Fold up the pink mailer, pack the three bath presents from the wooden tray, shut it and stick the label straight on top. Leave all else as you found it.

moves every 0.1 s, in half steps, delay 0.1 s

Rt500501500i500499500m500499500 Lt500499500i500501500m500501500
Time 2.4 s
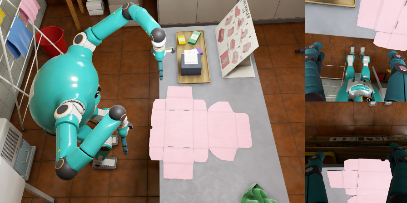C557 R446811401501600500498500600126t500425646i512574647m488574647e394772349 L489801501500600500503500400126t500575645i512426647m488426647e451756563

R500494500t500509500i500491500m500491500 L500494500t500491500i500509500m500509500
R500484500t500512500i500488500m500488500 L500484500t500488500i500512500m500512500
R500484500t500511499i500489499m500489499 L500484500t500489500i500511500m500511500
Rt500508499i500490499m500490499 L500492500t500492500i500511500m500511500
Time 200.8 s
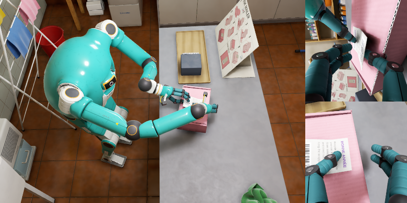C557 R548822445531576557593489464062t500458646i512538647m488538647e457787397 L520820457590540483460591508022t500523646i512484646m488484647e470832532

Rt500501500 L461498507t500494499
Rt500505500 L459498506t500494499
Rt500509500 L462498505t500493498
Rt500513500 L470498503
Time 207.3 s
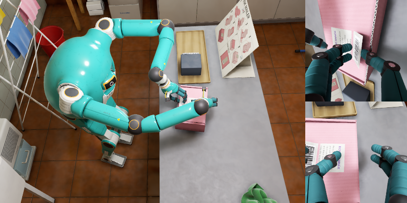C557 R546815448522577560597487481060t500461646i512538647m488538647e460782402 L515821457552585490417553516015t500516645i512484646m488484647e498766536

hold
R500504498 L498502501t500501500
hold
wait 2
R514508493500514500500e498498493
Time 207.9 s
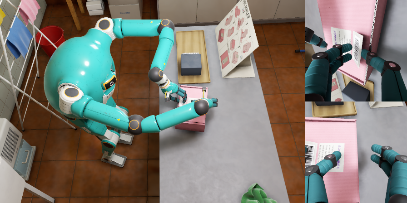C557 R546816448522577560597487481060t500461646i512538647m488538647e460782402 L515821458552585490417553516016t500517645i512484646m488484647e498766537

R531518485500528500500
R535524482500532500500
R531526485500530500500
R521522491500520500500
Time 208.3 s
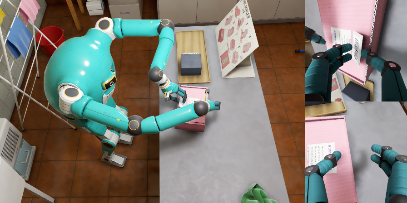C557 R552819445533577555592487464060t500461646i512538647m488538647e460783401 L515821458552585490417553516016t500517645i512484646m488484647e498766537

R509520496500508500500
R502522500
R500522500
L507502498
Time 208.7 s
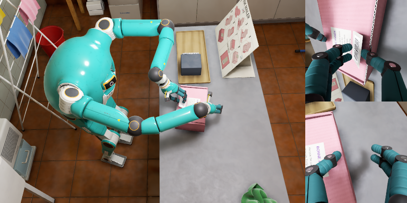C557 R554822444536576554590487458059t500461646i512538647m488538647e459784401 L514821458552585490417553516016t500517645i512484646m488484647e498766537

Rt500499500 L513504497
L515502498
R502520499 L513502497
Rt500498501 L514500495
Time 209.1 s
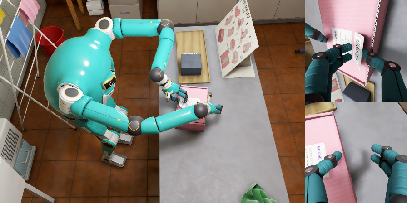C557 R554822444536576554590488458059t500462645i512538647m488538647e460784402 L517821457552585490417553516016t500517645i512484646m488484647e498766536

L514502495
L516502496
L513502497
Rt500497501 L509500498
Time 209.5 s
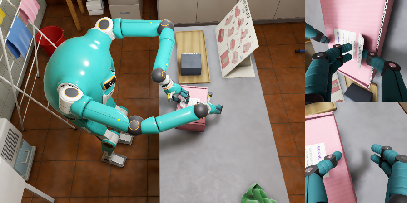C557 R554822444536576554590488458059t500462645i512538647m488538647e460784402 L519822456552585490417553516016t500517645i512484646m488484647e498767536

hold
hold
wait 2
Rt500497502
Rt500496502 L504500501
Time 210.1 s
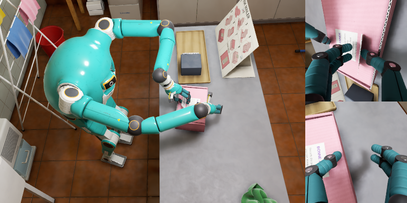C557 R554822444536576554590488458059t500462645i512538647m488538647e460784402 L519822456552585490417553516016t500517645i512484646m488484647e498767536

hold
hold
hold
R500502500
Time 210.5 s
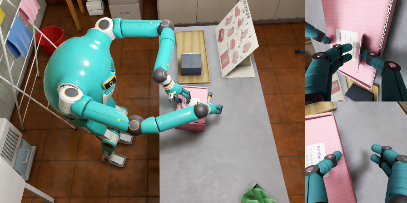C557 R554822444536576554590488458059t500461646i512538647m488538647e460784402 L520822456552585490417553516016t500517645i512484646m488484647e498767536

R497486497496498499500t500496500
R472478487495488495500
R447478474496476491500t500500499
R426492465496468493500t500502499
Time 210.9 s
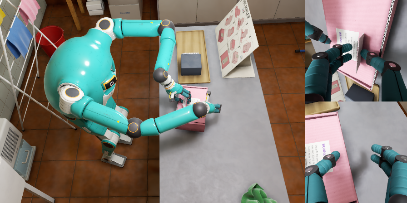C557 R548819441533577555593484466063t500458646i512538647m488538647e456785395 L520821456552585490417553516016t500517645i512484646m488484647e498767536

R424498467498466493500t500503500e459512434
R440510475499474496500t500502500
R463520485499482498500
R483526494 L500500500
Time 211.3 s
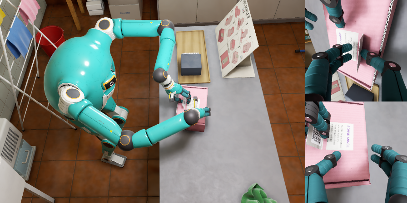C557 R535820436525577559597480485060t500461646i512538647m488538647e449788384 L520822456552585490417553516016t500517645i512484646m488484647e498767536

R495526497
R500518500 L496498499
L494496500
L493494502
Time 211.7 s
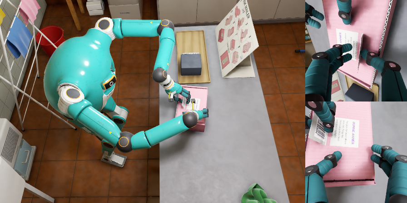C557 R534822436524576560597481486059t500462645i512538647m488538647e449789384 L519821456552585490417553516016t500517645i512484646m488484647e498766536

L493494502
Rt500498500
hold
hold
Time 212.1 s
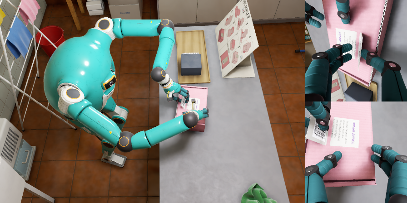C557 R534822436524577560597481486059t500462645i512538647m488538647e449789384 L518820457552585490417553516016t500517645i512484646m488484647e498766536

Rt500497501 L500502500t500495500i500504500m500505500
L498502500
L498504500t500495500i500504500m500505500
L498504500t500495500i500504500m500505500
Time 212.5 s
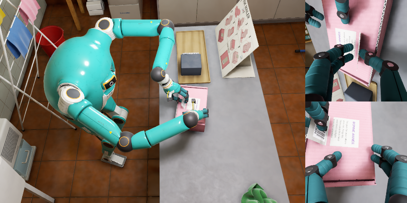C557 R534822436524577560597481486059t500462645i512538647m488538647e449789384 L517820457552585490417553516007t500513645i512488646m488489647e498766536

Rt500497501 L496504501t500495500i500504500m500505500
L496504501t500495500i500504500m500505500
Lt500495500i500504500m500505500
Rt500496501 Li500504500m500501499
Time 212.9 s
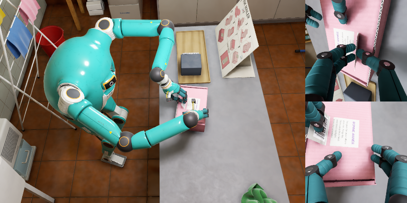C557 R534822436524577560597481486059t500462645i512538647m488538647e449789384 L516821457552585490417553516000t500508646i512492646m488492648e498766536

Lt500499499i500501500m500503499
Lt500496497i500502498m500506497
hold
Rt500496501 Lt500495498i500502499m500505498
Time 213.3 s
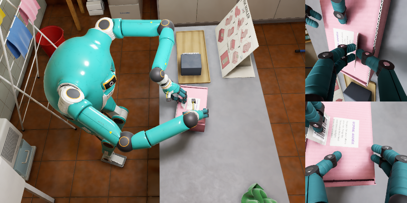C557 R534822436524577560597481486059t500462645i512538647m488538647e449789384 L516821457552585490417553516000t500508645i512493646m488493647e498766536

hold
Rt500495501 L502496500
L502494500
L502490499
L502492499
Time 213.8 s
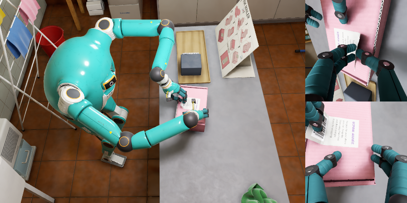C557 R535822436524576560597481486060t500461646i512538647m488538647e449789384 L516820457552585490417553516000t500507645i512493646m488493647e498766536

hold
Rt500495501 L502498500
hold
hold
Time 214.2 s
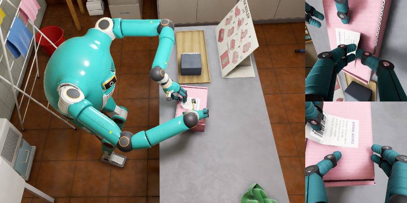C557 R535822436524576560597481486060t500461646i512538647m488538647e449789384 L517819457552585490417553516000t500507645i512493646m488493647e498765536

L504494499
L509486498
L511480499e498482500
R500516500 L511480499
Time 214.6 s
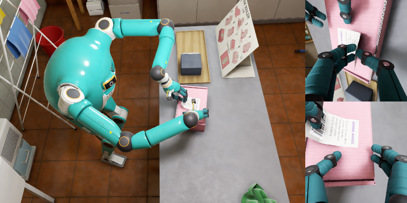C557 R535822436524577560597481486060t500461646i512538647m488538647e449789384 L518817457552585490417553516000t500507645i512493646m488493647e498764536

L511482499
L511486499500500500500
L511482499500500498500
L509480498499500496500
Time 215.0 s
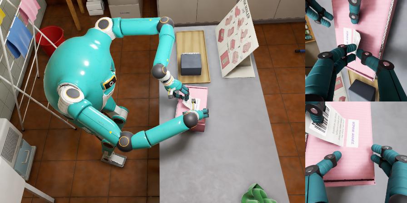C557 R535822436524576560597481486060t500461646i512538647m488538647e449789384 L520813456552585490417553516000t500508646i512493646m488493647e498761536

L506478500498500493500
R500516500499500498500 L506478500498500491500
L509482496499500487500
L509482496497498481500t500495498i500503499m500503499
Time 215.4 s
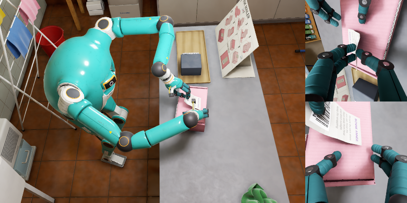C557 R534822436524576560597481486060t500461646i512538647m488538647e449789384 L521808456557581489420558515000t500507645i512492646m488494647e498759536

Rt500495500 L509484496496498474500
L513486497496498468500
L514492493495498464500
L514498493494498466500e499498487
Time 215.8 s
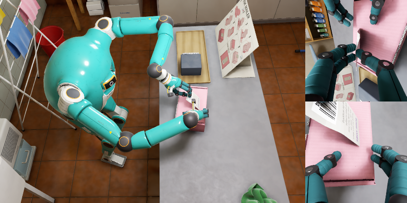C557 R535822436524576560597481486060t500461645i512538647m488538647e449789384 L524805455572568487433573512000t500507645i512492646m488494647e498759535

L509500496495498478500e499496489
Le500500498
hold
hold
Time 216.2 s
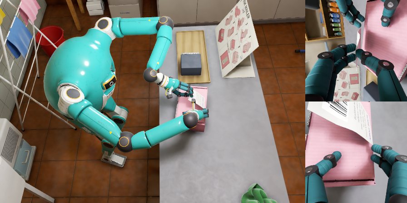C557 R535822436524576560597481486060t500461645i512538647m488538647e449789384 L525804454581557486443582509000t500507645i512492646m488494647e498759534

L498514501
Rt500495501 L491528502
L487534501
L487530501
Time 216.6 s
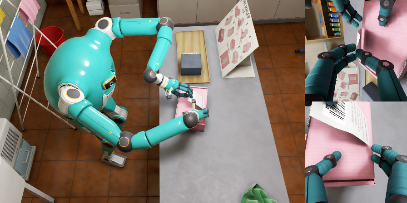C557 R535822436524576560597481486060t500461645i512538647m488538647e449789384 L524808455581557486443582509000t500507645i512492646m488494647e498762533

L487528501
L487526501
L487526501
L490524500
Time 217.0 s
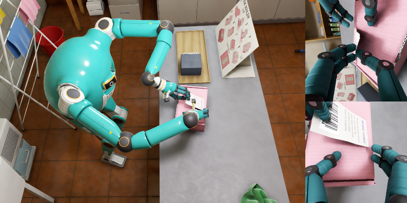C557 R535822436524576560597481486060t500461645i512538647m488538647e449789384 L521813455581557486443582509000t500507645i512492646m488494647e498765532

L492524500
L491524502e499508496
Lm500502500
Rt500495501 L500504500
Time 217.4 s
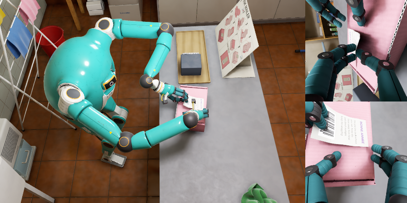C557 R535822436524576560597481486060t500461645i512538647m488538647e449789384 L519818455581558486443582509000t500507645i512492646m488494647e498767531

hold
hold
R500500500 L500502500500502500500
R502488500 L500502502500504500500
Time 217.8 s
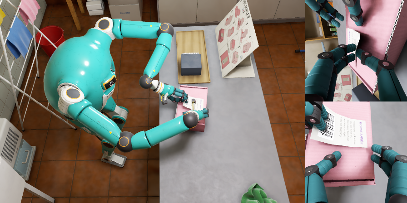C557 R534822436524576560597481486060t500461645i512538647m488538647e449789384 L519818455581558486443582509000t500507645i512493646m488493648e498767531

R512480511498502500500t500496501 L500500502500506500500
R523478522500504500500t500502500 L500498502500506500500
R531492534501506502500t500504499
R538502538501508502500t500504499
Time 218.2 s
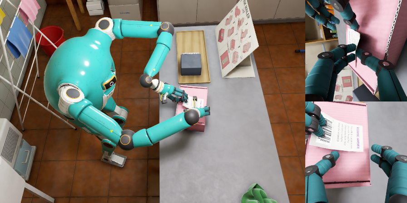C557 R538818439525577559597481484063t500458646i512538647m488538647e453786389 L519818456580557483444582512000t500507645i512493646m488493648e498767533

R539506541501508502500 L500502500
R538504538500508502500
R523512524
R508516508500502500500
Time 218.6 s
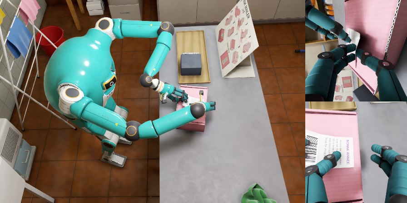C557 R546819447526577558596483479060t500460645i512538647m488538647e458785398 L519818456580557483444582512000t500507645i512493646m488493648e498767533

R500520500
R500518500
R500520500
R500524500 Lm500504498
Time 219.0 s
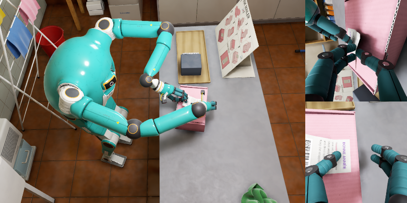C557 R546822447527576559596483478060t500461645i512538647m488538647e458786399 L519818456580557483444582512000t500507645i512493646m488493648e498767533

hold
R502524499
hold
hold
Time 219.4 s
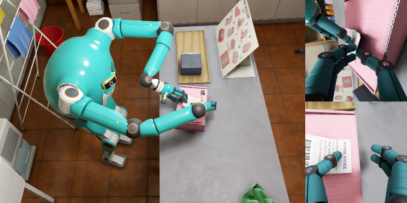C557 R546822447526576560596484478059t500462645i512538647m488538647e458786399 L519818456580557483444582512000t500507646i512493646m488493647e498767533

Lt500498499i500501499m500502499
Rt500498502 Lt500501500i500501500m500501500
Lt500502500i500498500m500498500
Lt500503500i500497500m500497500
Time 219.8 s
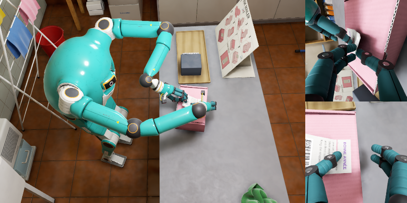C557 R546822447525576560596485478059t500462645i512538647m488538647e458786399 L519818456580557483444582512000t500508646i512493646m488493647e498767533

Lt500504500i500495500m500495500
Rt500497501 Lt500508500i500492501m500491500
Lt500508499i500494500
Lt500507499i500496500m500495499
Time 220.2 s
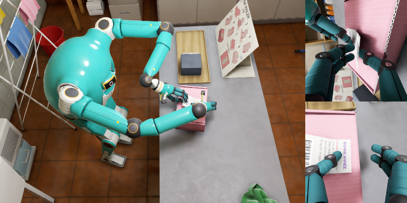C557 R546822447525576560596485478059t500462645i512538647m488538647e458786399 L519818456580557483444582512011t500515646i512487646m488487647e498767533

Rt500497501
Rt500497501
L498500501t500499499
L491500502
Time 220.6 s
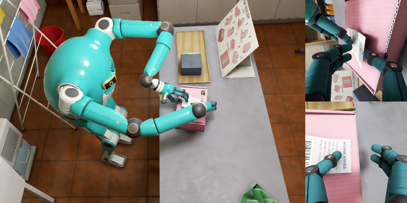C557 R546822447525576560596485478059t500462645i512538647m488538647e458786399 L519818456580557483444582512020t500521646i512484646m488484646e498767533

Rt500496501 L484500504t500498499
Rt500497501 L481498503t500497499m500501500
L477496502t500496499
L477496502t500496499
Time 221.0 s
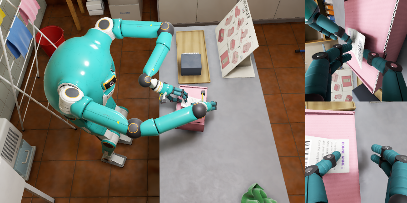C557 R546822447525576560596485478062t500458646i512538647m488538647e458786399 L517818456580557484444582511019t500520646i512484646m488484646e498767533

Rt500501501 L479498501t500496499
Rt500503501
Rt500504501 Lt500496498
Rt500505501
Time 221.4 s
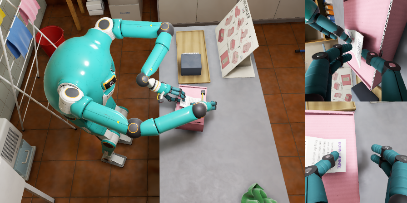C557 R546822448525576560597486478065t500456646i512538647m488538647e458786399 L515818457580557484444582511016t500518646i512484646m488484646e498768533

Rt500506500
Rt500507500 L499502498
Rt500507500 L505504497
Rt500507500 L511506497
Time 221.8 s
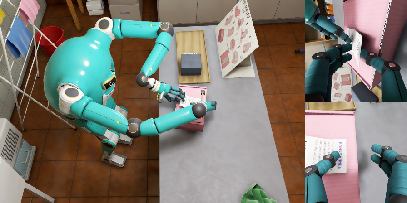C557 R545822448525576560597486478063t500458646i512538647m488538647e458786399 L514818457580557483444582512014t500516645i512484646m488484646e498768533

Rt500507500 L517508496t500499500
Rt500507500 L521508497
Rt500507500 L521506497t500501501e500494500
Rt500507500 L519506499
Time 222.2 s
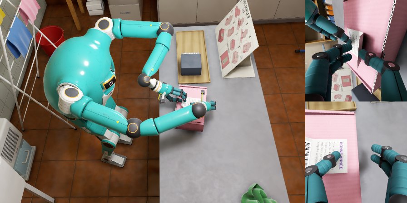C557 R545822448525576560597485479062t500459646i512538647m488538647e458786399 L517819456580557483444582512010t500512643i512484646m488484646e498768533

Rt500508500 L513506499t500506503
Lt500508503
Lt500509504
Rt500508500 Lt500510504
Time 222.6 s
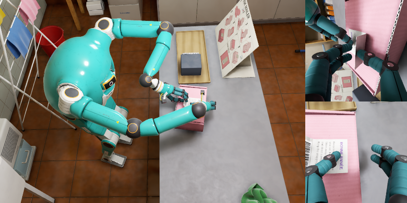C557 R545822448525576560597485479061t500460645i512538647m488538647e458786399 L518819456580557483444582511010t500511643i512484646m488484646e498767533

L506508500503500505500t500511504
L508510500505500514500t500511503
Rt500509500 L511510499503500519500t500512503
L511512499504500524500t500512503
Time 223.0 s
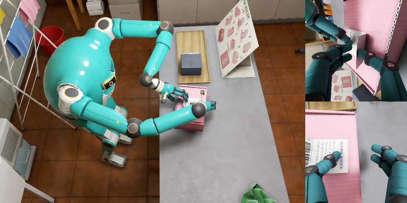C557 R545822448525576560597485479061t500460645i512538647m488538647e458786399 L518819456577562484439579513013t500514644i512484646m488484646e498766534

L510514500504500524500t500511504
L511514499504500524500
L513512499504498517500t500508503
Rt500501501 L508506500502500509500t500503501
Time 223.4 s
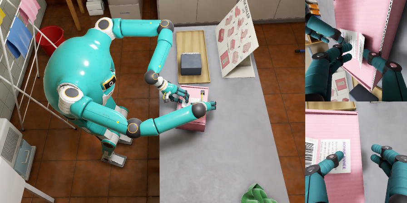C557 R546822448525576560596485478053t500468645i512538647m488538647e458786399 L519820456566574486427567515022t500524648i512484646m488484646e498766536

Rt500498501 Lt500500501
Rt500496501 Lt500499500
Rt500494501 Lt500498499
Rt500493502 Lt500497499
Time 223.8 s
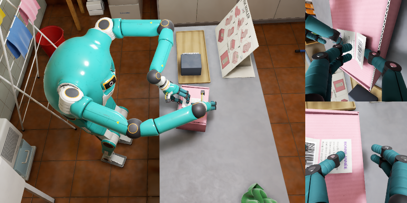C557 R546822448526576559596484478052t500468645i512538647m488538647e458786399 L519821456564575486426566516021t500523648i512484646m488484646e498766536

Rt500492502 Lt500497499
Rt500491502 Lt500502498i500494500m500494500
Rt500490501 L504498499499500498500t500510498i500486500m500486500
Rt500489501 L504496499500500494500t500511499i500486500m500486500
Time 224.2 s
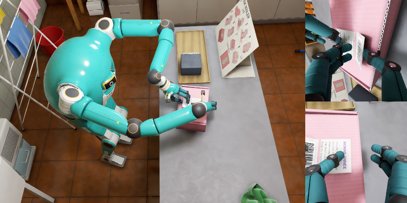C557 R546822447526576559596484478054t500467645i512538647m488538647e458786399 L520821456564575486426566515023t500522646i512481646m488482646e498766536

Rt500488501 L504496499500498494500
Rt500488501 L502496499500500494500
Rt500487501 L504494499500500494500t500503500
Rt500486501 L504494499500500494500
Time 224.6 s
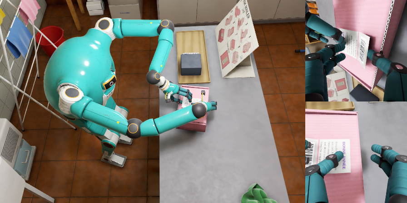C557 R546822447526576559596484478056t500465645i512538647m488538647e458786399 L520820456568572486430569515044t500531645i512470646m488470646e498766536

Rt500486501 L504496499500500494500t500501500
Rt500486501 L502496499498500493500
Rt500485501 L502494499498500493500
Rt500485501 L502496499500500494500
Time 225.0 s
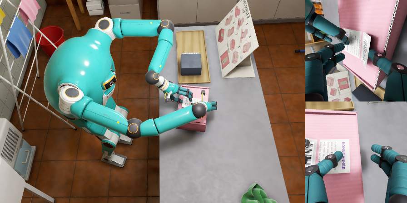C557 R547822447527576559596484478057t500464645i512538647m488538647e458786399 L521818456571568485433573514046t500532645i512469646m488469646e498766535

Rt500484502
L502500500
Rt500483501 L502500500
hold
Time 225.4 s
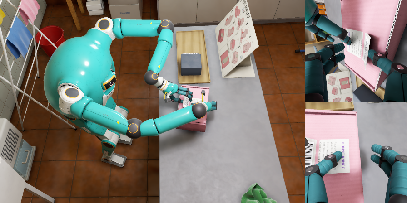C557 R547822447527576559596484478058t500463645i512538647m488538647e458786399 L521817456573567485435574514046t500532645i512469646m488469646e498766535

Rt500483501 L500502500
L496502501e499492498
Rt500483500 L489502501
L487500501
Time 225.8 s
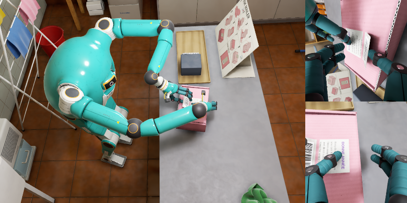C557 R547822447527576559596484478060t500461646i512538647m488538647e458786399 L520817456573567485435575514046t500532645i512469646m488469646e498764535

L489502503
Rt500485500 L494500500
Rt500486500
hold
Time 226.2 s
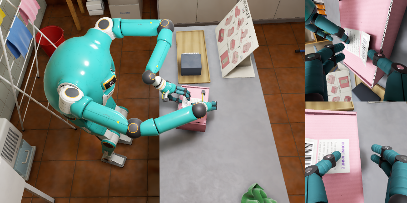C557 R547822447527576559596484478061t500460645i512538647m488538647e458786399 L518817456573567485435574514046t500532645i512469646m488469646e498765535

Rt500487501
R496522499 L497500503
R496510499t500488501 L483500512
R496498499 L470500521499498498500
